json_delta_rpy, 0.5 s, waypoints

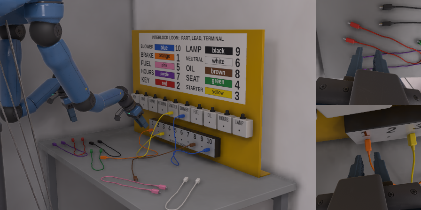R 670 79 101, 60 3 -80, 5 -100 0, 24. L 375 290 135, 25 -4 -97, -17 -98 0, 24. Base. Camera -450 -1723 596, 55 82 -18, 83 -56 -2

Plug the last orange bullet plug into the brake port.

{"right": {"position": {"x": -99.1, "y": -22.9, "z": 19.1}, "rotation": {"roll": 0.2, "pitch": 2.4, "yaw": 34.2}}, "left": {"position": {"x": -0.1, "y": -0.8, "z": 0.7}}, "base": {"forward": 0.9, "left": 0.1, "turn_left": 0.0}}
